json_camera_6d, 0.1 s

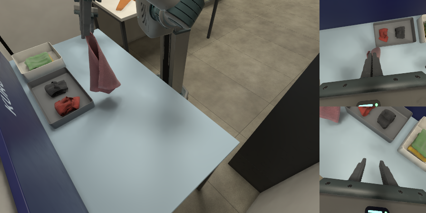R -436 -416 1070, -14 88 45, -94 -26 23, 46. L -279 -281 665, -25 76 60, -66 -59 47, 2. Base. Camera 765, 0 -62 -79
{"right": {"position": [-0.436, -0.416, 1.070], "rotation": [-0.319, 0.391, -0.864, -0.938, -0.260, 0.228], "gripper": 0.046}, "left": {"position": [-0.279, -0.281, 0.665], "rotation": [-0.704, 0.277, -0.653, -0.663, -0.586, 0.466], "gripper": 0.002}, "base": [0.000, 0.000, 0.000]}

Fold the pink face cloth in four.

{"right": {"position": [-0.410, -0.408, 1.062], "rotation": [-0.398, 0.332, -0.855, -0.908, -0.273, 0.317], "gripper": 0.046}, "left": {"position": [-0.307, -0.312, 0.689], "rotation": [-0.705, 0.278, -0.653, -0.662, -0.589, 0.463], "gripper": 0.002}, "base": [0.000, 0.000, 0.000]}
